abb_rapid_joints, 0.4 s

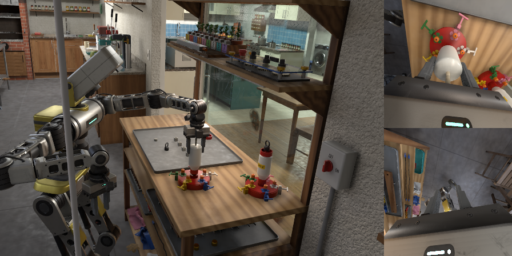R joints 100 93 -96 130 -88 93 -113, 297 -362 102, 0 0 -100, -50 -87 0, 37. L joints 101 10 -93 50 -81 96 158, 571 79 169, 0 0 -100, 89 45 0, 57. Torso joints 420. Base. Camera 736 -1314 796, -12 93 -35, 99 15 5
T_ROB_R: MoveAbsJ [100.3,92.6,-96.3,129.9,-87.8,93.4,-112.6], vmax, fine, tool0;
T_ROB_R: g_MoveTo 36.8;
T_ROB_L: MoveAbsJ [100.6,9.5,-93.2,50.3,-81.0,95.8,157.7], vmax, fine, tool0;
T_ROB_L: g_MoveTo 56.7;
Set_torso [419.7];
Set_base [0.0,0.0,0.0];

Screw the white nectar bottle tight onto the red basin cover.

T_ROB_R: MoveAbsJ [100.3,92.4,-96.3,129.8,-87.8,93.4,-112.6], vmax, fine, tool0;
T_ROB_L: MoveAbsJ [99.9,9.6,-92.9,50.5,-81.6,95.4,145.8], vmax, fine, tool0;
T_ROB_L: g_MoveTo 50.7;
